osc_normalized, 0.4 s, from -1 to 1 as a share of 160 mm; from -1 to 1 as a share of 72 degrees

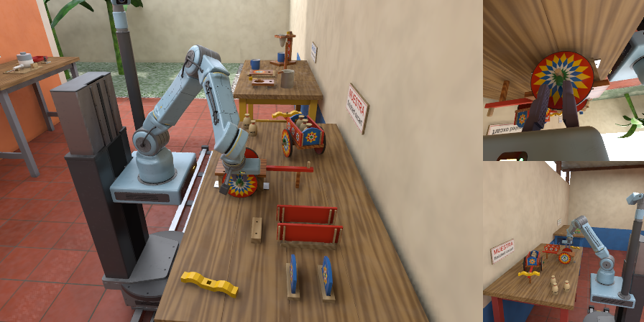R 431 -262 101, 1 44 -90, -100 1 -1, 22. Base. Camera 523 -1085 637, -8 86 -50, 100 8 -1

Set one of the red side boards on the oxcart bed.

[0.059, -0.021, 0.075, -0.013, -0.028, 0.048, 0.38, 0.000, 0.000, 0.000]
